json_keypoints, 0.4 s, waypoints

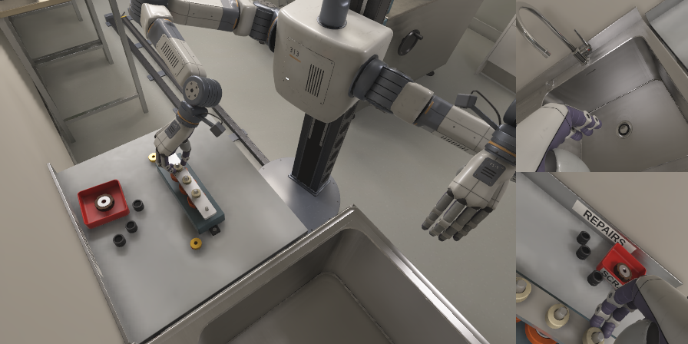R 551 -90 933, 0 0 -100, 97 -22 0, 17, tips 15 30 124, 23 63 125, 6 61 126, -10 43 56, -22 42 51. L 323 480 1110, 0 0 -100, -100 0 0, 96, tips 15 12 123, 21 -106 124, 4 -106 125, -13 -107 122, -28 -104 102. Base. Camera 833 411 1673, -46 -36 -81, -67 74 5
{"right": {"points": [551.1, -90.4, 1053.5, 533.3, -86.4, 933.5, 569.0, -94.5, 933.5], "thumb": [15.0, 30.5, 124.2], "index": [23.4, 63.3, 125.3], "middle": [6.0, 60.7, 125.6], "ring": [-10.0, 43.3, 55.7], "little": [-21.7, 41.6, 50.8]}, "left": {"points": [323.0, 480.4, 1230.3, 265.0, 480.4, 1110.2, 381.0, 480.3, 1110.3], "thumb": [15.0, 12.0, 123.1], "index": [21.1, -105.7, 124.2], "middle": [4.0, -106.2, 125.3], "ring": [-12.6, -106.9, 121.5], "little": [-28.2, -104.4, 102.2]}, "base": [0.0, 0.0, 0.000]}

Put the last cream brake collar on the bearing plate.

{"right": {"points": [551.2, -90.4, 1055.0, 530.1, -85.6, 935.0, 572.3, -95.3, 935.1], "thumb": [14.9, 26.4, 124.2], "index": [23.6, 67.5, 125.1], "middle": [6.0, 64.9, 125.5], "ring": [-10.1, 43.6, 55.5], "little": [-21.2, 41.2, 51.3]}, "left": {"points": [323.1, 480.4, 1230.2, 265.1, 480.5, 1110.2, 381.1, 480.4, 1110.3]}, "base": [0.0, 0.1, 0.000]}
